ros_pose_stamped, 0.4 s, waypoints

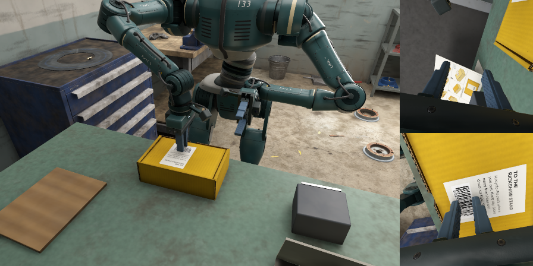R 448 -22 92, 1 0 -100, 100 4 1, 20. L 388 139 172, 99 5 -11, -11 -1 -99, 50. Base. Camera 1074 291 592, -78 -31 -55, -37 93 0
right_pose: {position: {x: 0.4478, y: -0.0218, z: 0.0923}, orientation: {x: 0.693, y: 0.721, z: 0.002, w: 0.004}}
right_gripper: {position: 0.0196}
left_pose: {position: {x: 0.3885, y: 0.1388, z: 0.1715}, orientation: {x: -0.540, y: 0.514, z: -0.462, w: 0.481}}
left_gripper: {position: 0.0503}
base: {forward: 0.0000, left: 0.0000, turn_left: 0.000}

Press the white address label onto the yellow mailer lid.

right_pose: {position: {x: 0.4477, y: -0.0219, z: 0.0856}, orientation: {x: 0.693, y: 0.721, z: 0.002, w: 0.003}}
left_pose: {position: {x: 0.3888, y: 0.1396, z: 0.1715}, orientation: {x: -0.540, y: 0.512, z: -0.461, w: 0.483}}
base: {forward: 0.0000, left: -0.0002, turn_left: 0.000}
